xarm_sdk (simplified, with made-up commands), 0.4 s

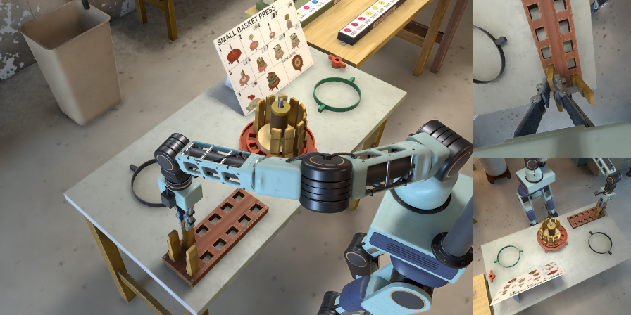R 533 312 141, 0 -1 -100, -98 20 0, 11. Base. Camera 77 817 1176, 33 -56 -76, -87 -50 -1
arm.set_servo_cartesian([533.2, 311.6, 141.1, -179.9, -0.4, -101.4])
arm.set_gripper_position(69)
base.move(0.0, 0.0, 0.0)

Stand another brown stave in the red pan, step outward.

arm.set_servo_cartesian([533.5, 310.1, 169.3, -179.8, -0.4, -101.4])
arm.set_gripper_position(1)
